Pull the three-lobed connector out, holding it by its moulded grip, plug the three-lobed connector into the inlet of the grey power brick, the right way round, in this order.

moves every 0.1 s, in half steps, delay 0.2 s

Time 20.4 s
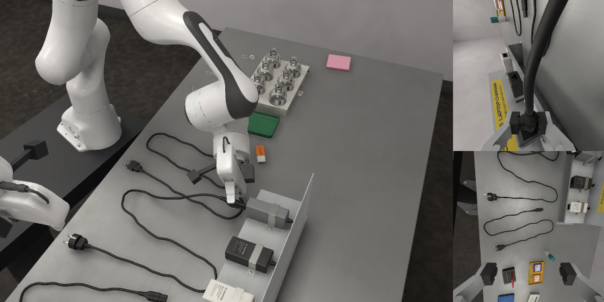C545 R416655362528595514591478466080e285600381 L496713413501537407516592537021e425613505

L507500496
L507500496
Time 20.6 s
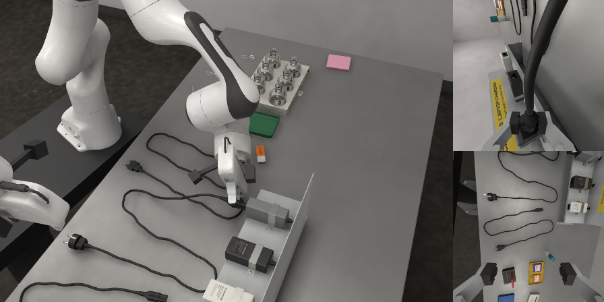C545 R416655362528595514591478466080e285600381 L497713413501537407516592537021e426613505

L505500497
hold
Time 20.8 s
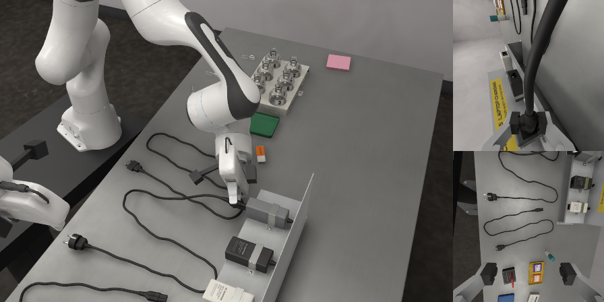C545 R416655362528595514591478466080e285600381 L498713413501537407516592537021e426614505

hold
L511500497
L518498494
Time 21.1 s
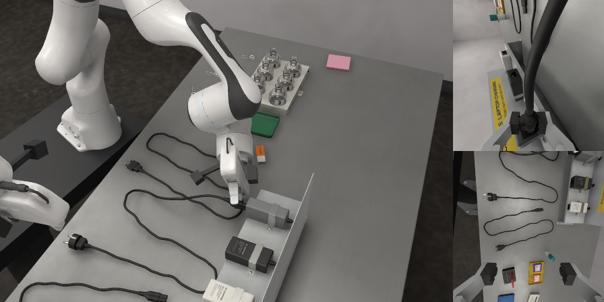C545 R416655362528595514591478466080e285600381 L498713412501537407516592537021e427614505

L520498495500498498500
L517498498
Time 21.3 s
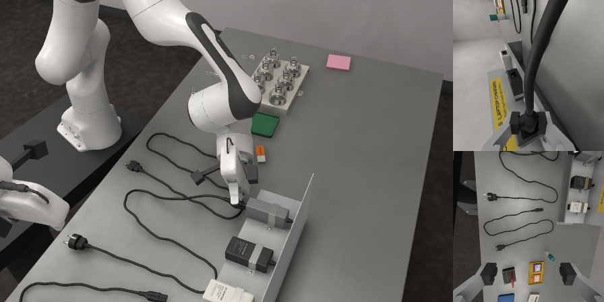C545 R416655362528595514591478466080e285600381 L499713412501537407516592537021e427614505

L517498498
hold
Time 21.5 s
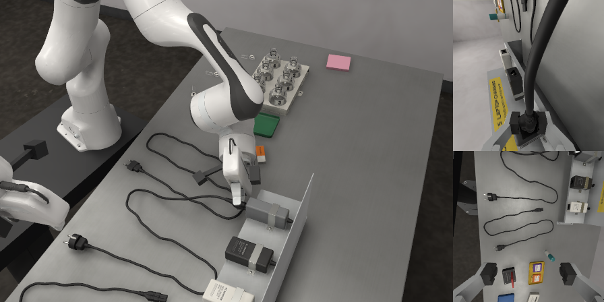C545 R416655362528595514591478466080e285600381 L500713412501537407517591537021e427615504

L500500500500500500500
hold
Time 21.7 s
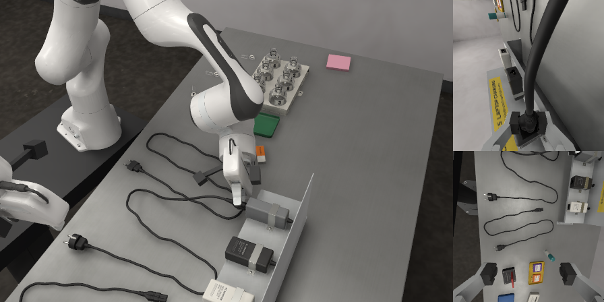C545 R416655362528595514591478466080e285600381 L500713412501537407517591537021e428615504

hold
hold
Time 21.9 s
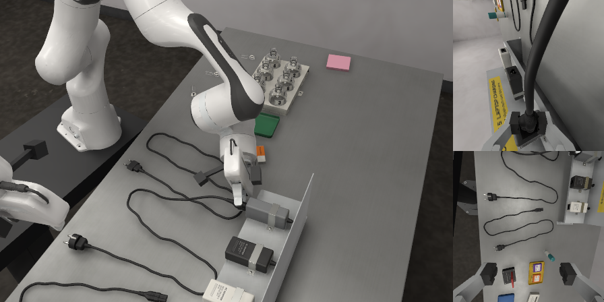C545 R416655362528595514591478466080e285600381 L500713411501537407517591537021e428615504

hold
L508498500
L518496501500498500500
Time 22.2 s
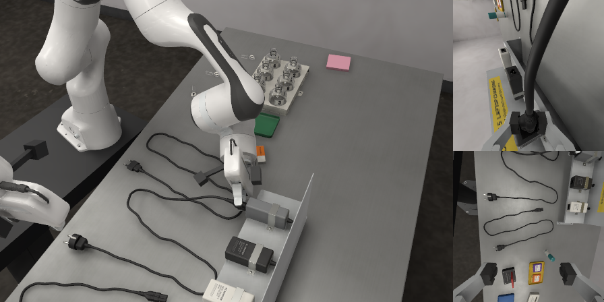C545 R416655362528595514591478466080e285600381 L500713411501537407517591537021e428615504

L521496499
hold
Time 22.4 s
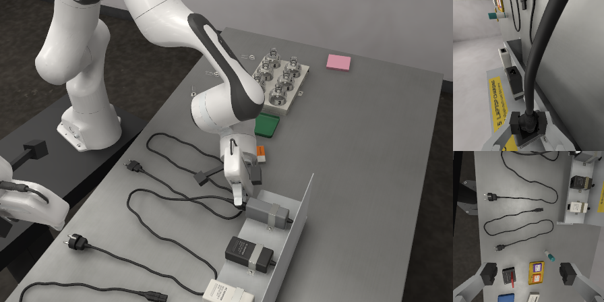C545 R416655362528595514591478466080e285600381 L501713411500538407517591537021e428615504

L500500500500500500500
hold
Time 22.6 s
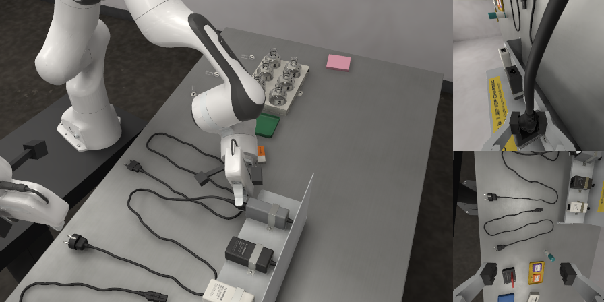C545 R416655362528595514591478466080e285600381 L501713411500538407516591537021e428615504

hold
hold
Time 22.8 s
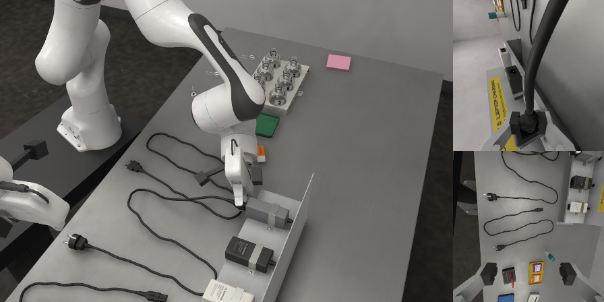C545 R416655362528595514591478466080e285600381 L501713411500538407516591537021e428615504

hold
L498502500
L496502499
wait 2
L498502500
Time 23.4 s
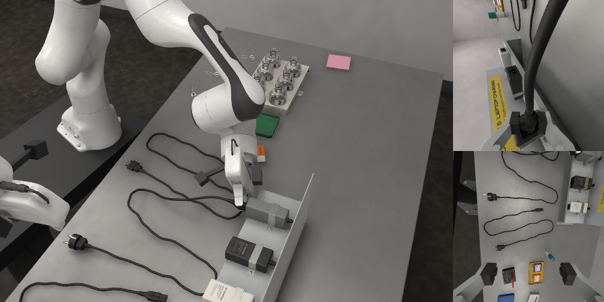C545 R416655362528595514591478466080e285600381 L501713411501538407516591537021e428615504

L500500500500500500529
hold
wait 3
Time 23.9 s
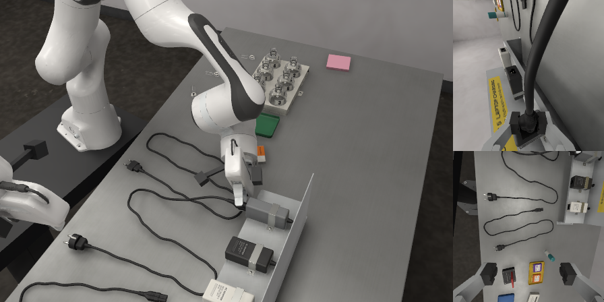C545 R416655362528595514591478466080e285600381 L501713411501538407516591537022e428615504

hold
L501500502
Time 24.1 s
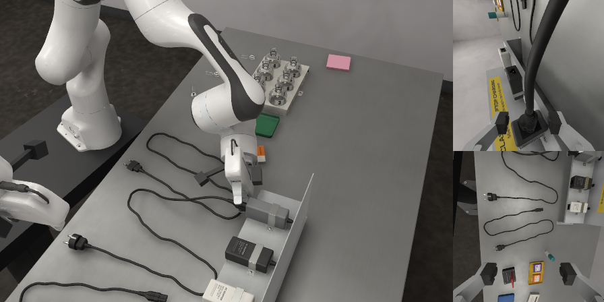C545 R416655362528595514591478466080e285600381 L501713411501538407516591537050e428615504

L500494515
L496488530502500499530
L496478540509502496500
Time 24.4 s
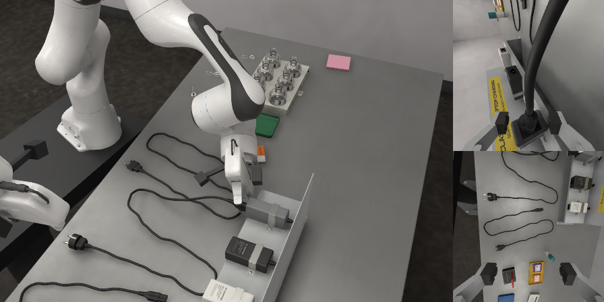C545 R416655362528595514591478466080e285600381 L501713411501538407516591537050e428615504

L495470542520502495500
L494464533535504492500
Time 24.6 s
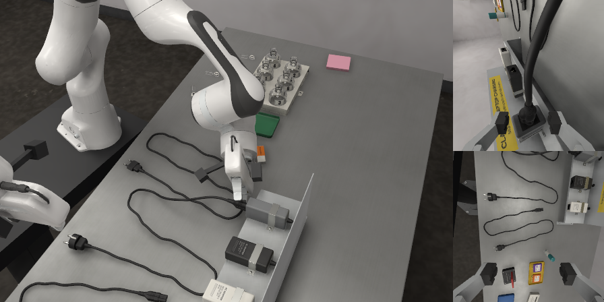C545 R416655362528595514591478466080e285600381 L501712415501538408517591538050e426614506

L489460520548506490500
L488458507555506487500
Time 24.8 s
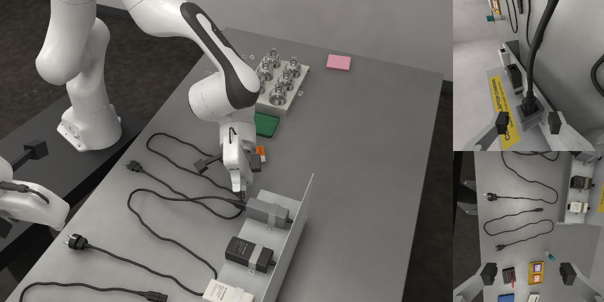C545 R416655362528595514591478466080e285600381 L500709419501544410519588544050e422611508

R500500500 L490460508555506485500
L490466506547506487500
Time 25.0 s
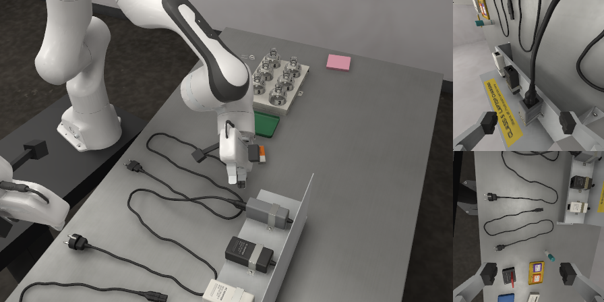C545 R416655362528595514591478466080e285600381 L499706422501555416522582554079e416608509

L493474504535504490500
L496484501525502492500
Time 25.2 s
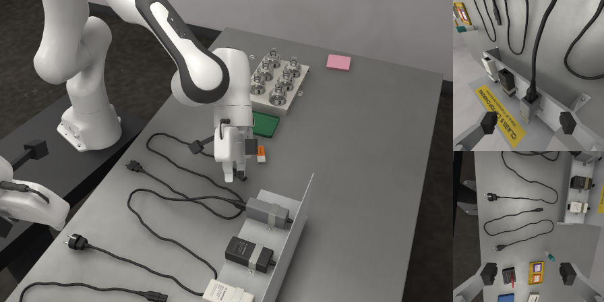C545 R416655362528595514591478466080e285600381 L498702423502571429526568569080e411606510

L498488501516502494500
L498494501
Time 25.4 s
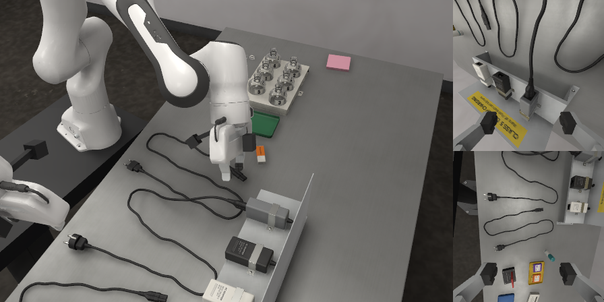C545 R416655362528595514591478466080e285600381 L497698424504581442530555578080e408605510

L500496500502500499500
L499500498502500500500
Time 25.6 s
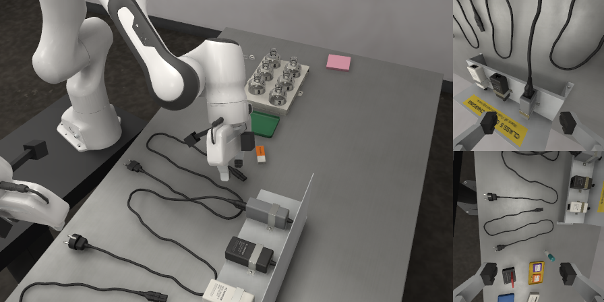C545 R416655362528595514591478466080e285600381 L497697424506586449532547582080e407604511

hold
hold
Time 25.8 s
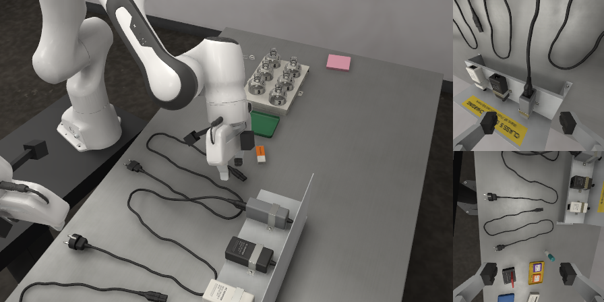C545 R416655362528595514591478466080e285600381 L497696424507587451533545583080e407604511

hold
hold
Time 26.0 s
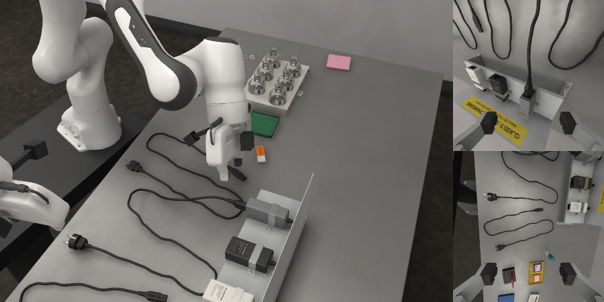C545 R416655362528595514591478466080e285600381 L496696424506587451533544583080e407604511

hold
hold
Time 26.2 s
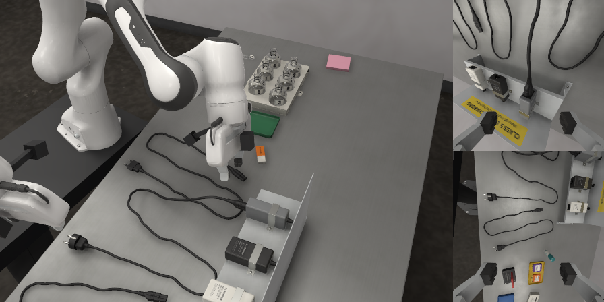C545 R416655362528595514591478466080e285600381 L496696424506587451533544583080e407604511

hold
hold
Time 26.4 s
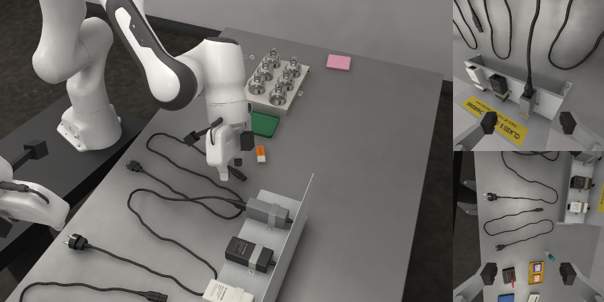C545 R416655362528595514591478466080e285600381 L496696424506587451533545583080e407604511

hold
hold
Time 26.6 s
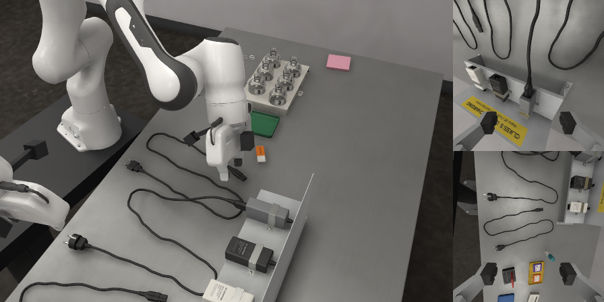C545 R416655362528595514591478466080e285600381 L496696424506587451533545583080e407604511

done
